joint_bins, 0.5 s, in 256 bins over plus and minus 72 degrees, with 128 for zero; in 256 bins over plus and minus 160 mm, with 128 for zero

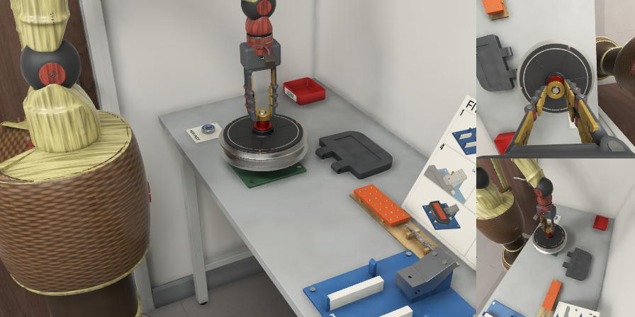R joints -5 6 34 102 0 38 -89, 519 44 171, 0 0 -100, -100 -6 0, 40. Torso joints 269. Base. Camera 192 -1284 874, 16 83 -53, 97 -22 -5

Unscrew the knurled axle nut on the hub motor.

128 127 128 128 128 127 25 1 128 128 128 128
